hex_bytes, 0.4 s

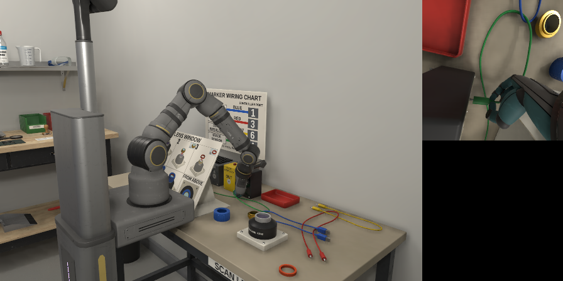R 106 491 1322, -21 47 86, -13 86 -50, 0, tips 11 32 89, 16 44 92, 6 38 53. Base. Camera 531, 0 21 98, 100 0 0

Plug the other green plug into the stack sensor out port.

8337E6821800800800FFF8068107ED8077F37ED800800800800800800
